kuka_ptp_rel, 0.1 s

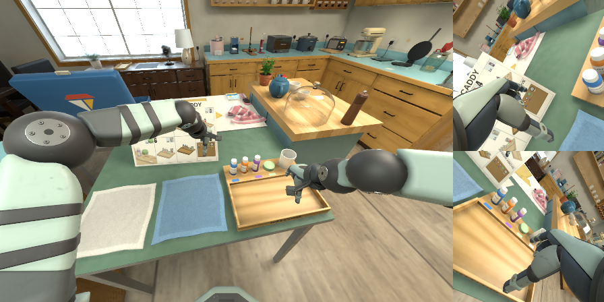R joints 157 46 44 137 59 3 -9, 426 -214 959, 0 -1 -100, 100 2 0, 61, tips 13 -11 103, 13 89 104, 5 37 62, -8 34 56. L joints 128 13 52 80 47 -9 -28, 624 77 961, -1 0 -100, -99 17 1, 61, tips 12 10 103, 13 -89 104, 5 -37 62, -8 -34 56. Torso joints 634. Base. Head 0 42. Camera 140 -3 1374, 74 0 -67, 0 -100 0

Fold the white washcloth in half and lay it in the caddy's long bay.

R: PTP_REL {A1 0.07, A2 0.21, A3 -0.07, A4 0.05, A5 0.03, A6 0.02, A7 -0.13}
R: GRIP(61.3)
L: PTP_REL {A1 0.03, A2 -0.10, A3 0.03, A4 0.00, A5 0.07, A6 0.01, A7 0.07}
L: GRIP(60.9)
SET_base({forward -9.5, left 28.6, turn_left 3.31})
